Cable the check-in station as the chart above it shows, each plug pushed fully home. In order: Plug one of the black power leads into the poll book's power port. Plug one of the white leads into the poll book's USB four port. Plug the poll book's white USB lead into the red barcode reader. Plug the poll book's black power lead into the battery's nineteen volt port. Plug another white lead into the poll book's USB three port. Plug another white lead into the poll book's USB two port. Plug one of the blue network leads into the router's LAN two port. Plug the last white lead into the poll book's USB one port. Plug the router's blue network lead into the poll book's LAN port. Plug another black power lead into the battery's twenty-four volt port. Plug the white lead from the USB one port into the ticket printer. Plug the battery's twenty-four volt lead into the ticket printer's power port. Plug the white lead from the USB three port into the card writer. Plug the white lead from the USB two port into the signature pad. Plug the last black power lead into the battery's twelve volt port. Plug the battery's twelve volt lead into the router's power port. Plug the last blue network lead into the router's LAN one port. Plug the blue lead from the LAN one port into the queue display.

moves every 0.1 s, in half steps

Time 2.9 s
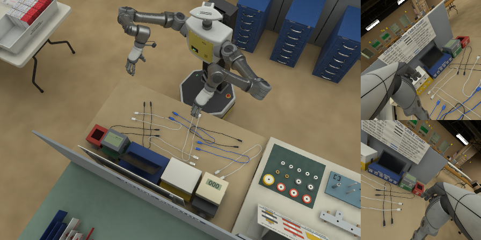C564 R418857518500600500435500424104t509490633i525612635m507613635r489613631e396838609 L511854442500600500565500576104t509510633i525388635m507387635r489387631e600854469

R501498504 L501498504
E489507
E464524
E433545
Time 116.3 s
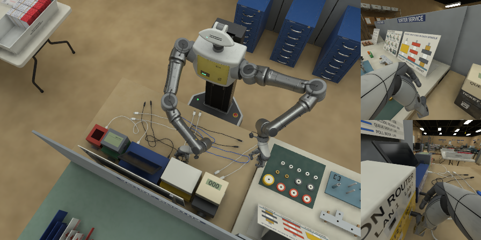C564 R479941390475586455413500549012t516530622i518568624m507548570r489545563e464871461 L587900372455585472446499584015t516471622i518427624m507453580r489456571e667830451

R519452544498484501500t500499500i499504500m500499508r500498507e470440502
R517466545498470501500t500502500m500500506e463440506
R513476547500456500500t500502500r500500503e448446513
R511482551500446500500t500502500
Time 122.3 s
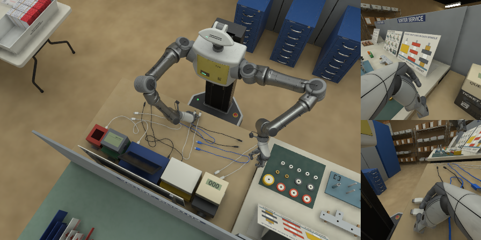C564 R504955481533577555586500448003t517536622i519563623m507547572r489544564e433840475 L587900372455585472446499584015t516471622i518427624m507453580r489456571e667830451

Rt502521492m500500497r500501497
Rt502521492m500500497r500501498
Rt502521492m500501498r500501498
Rt502521492m500501498r500501499
Rt502521492m500501499r500501499
R498492501t503529486i506473482r500501500
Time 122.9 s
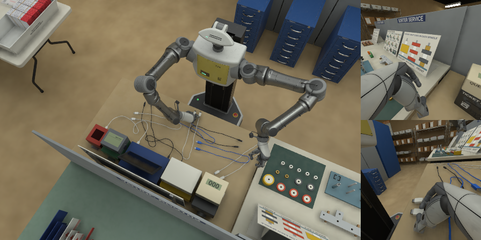C564 R504955481533577555586500448003t517536622i519563623m507548568r489546560e433840475 L587900372455585472446499584015t516471622i518427624m507453580r489456571e667830451

R498472501t505538479i508467474
R496446500499504498500t504534482i507470478
R487424498499512498500t503529486i506473482m500501498r500501498
R466416486500524500500t503523490i505476486
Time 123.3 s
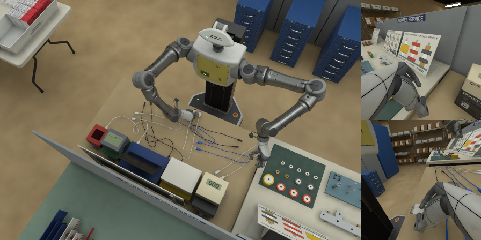C564 R503945480536577553583500445003t517537622i519564623m507549568r489547560e431830480 L587900372455585472446499584015t516471622i518427624m507453580r489456571e667830451

R432422470500536500500t502520492i504480489
R407442456500546500500t503524489i505476486
R394470452502554499500t503528487i506473483m500500501r500500501
R394490452501558497500t504532484i507470480
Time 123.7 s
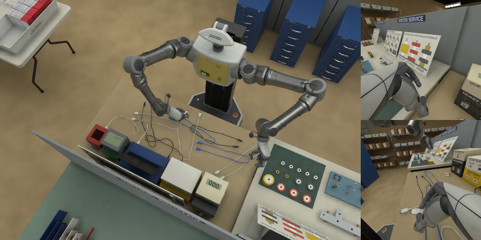C564 R486932471551577539561500421004t517536622i519564623m507549566r489547559e418819497 L587900372455585472446499584015t516471622i518427624m507453580r489456571e667830451

R403498456499560498500t505535481i508468476
R413500462500562500500t505538477i509465472r500499501
R422500466500562500500t505538478
R430500469500562500500t505537478
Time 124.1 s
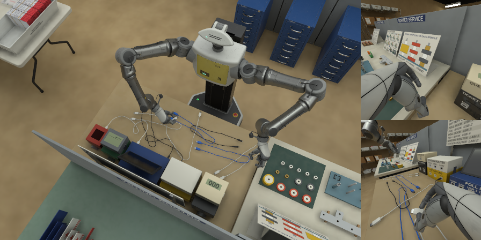C564 R467932460563576513521500402003t518538622i519565623m507549567r489547560e405823516 L587900372455585472446499584015t516471622i518427624m507453580r489456571e667830451

R435500471500560500500t505537478
R442500476498556501500t505536478
R455500483498548501500t505536478
R464500487500540500500t505536478i509463471
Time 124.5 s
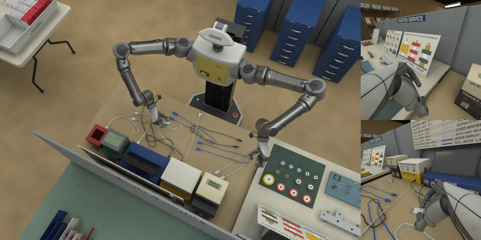C564 R455932453563576487480500402003t518538622i519565623m507549567r489546560e394836536 L587900372455585472446499584015t516471622i518427624m507453580r489456571e667830451

R467498488500538500500t505536478e470610594
R460498485498544501500t505536478e480608583
R455498483498552501500t505535478
R452498478498558501500t505535478
